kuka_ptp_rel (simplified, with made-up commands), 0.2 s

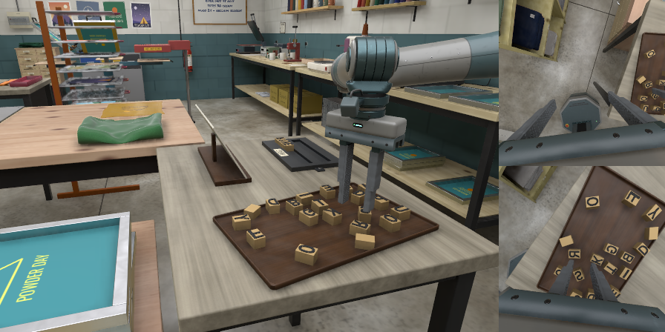R joints 61 69 -56 116 -97 100 -144, 503 -428 59, -1 0 -100, 12 -99 0, 41. L joints 101 3 -82 85 -80 99 -96, 565 -98 218, 0 0 -100, 0 -100 0, 128. Torso joints 682. Base. Camera 1047 -86 361, -59 -72 -35, -77 64 -1

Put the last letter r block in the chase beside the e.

R: PTP_REL {A1 0.18, A2 -1.84, A3 -0.41, A4 -0.26, A5 -0.79, A6 0.01, A7 -2.58}
L: PTP_REL {A1 0.03, A2 -0.06, A3 0.00, A4 0.03, A5 0.01, A6 0.01, A7 0.09}
